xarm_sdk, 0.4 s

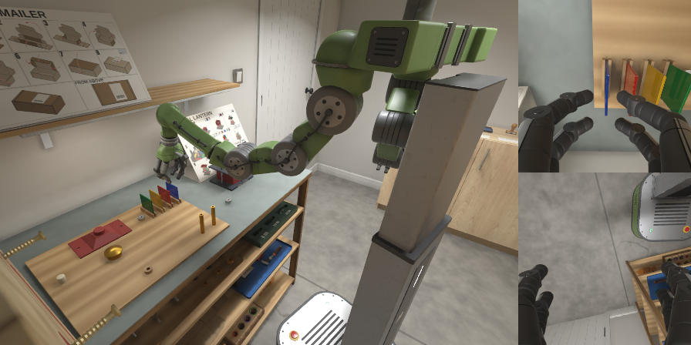R 164 -462 90, 0 0 -100, 0 100 0, 126, tips 18 -74 147, 18 74 147, -18 74 147, -18 -74 147. L 623 411 121, 15 4 -99, -23 97 0, 26, tips 19 21 147, 18 -21 147, -18 -21 147, -18 21 147. Base. Camera -272 745 635, 66 -58 -48, -65 -76 3
right.set_servo_cartesian([164.1, -462.1, 90.0, -179.9, -0.2, -179.9])
right.set_gripper_position(850)
right.move_thumb(18.4, -73.8, 146.7)
right.move_index(18.4, 73.7, 146.7)
right.move_middle(-18.4, 73.7, 146.7)
right.move_ring(-18.4, -73.7, 146.7)
left.set_servo_cartesian([623.0, 410.8, 120.5, -179.9, 9.1, -166.5])
left.set_gripper_position(176)
left.move_thumb(18.7, 21.1, 146.8)
left.move_index(18.4, -21.1, 146.7)
left.move_middle(-18.4, -21.4, 146.6)
left.move_ring(-18.4, 21.0, 146.5)
base.move(0.0, 0.0, 0.0)

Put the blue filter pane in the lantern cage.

right.set_servo_cartesian([164.1, -462.3, 89.8, -179.9, -0.2, -179.9])
right.move_index(18.4, 73.6, 146.7)
right.move_middle(-18.4, 73.6, 146.7)
left.set_servo_cartesian([622.5, 414.1, 115.5, -179.9, 9.0, -166.0])
left.set_gripper_position(177)
left.move_thumb(18.7, 20.7, 146.9)
left.move_index(18.4, -21.4, 146.8)
left.move_middle(-18.4, -21.1, 146.6)
left.move_ring(-18.4, 21.3, 146.6)
base.move(-0.1, -0.2, 0.0)
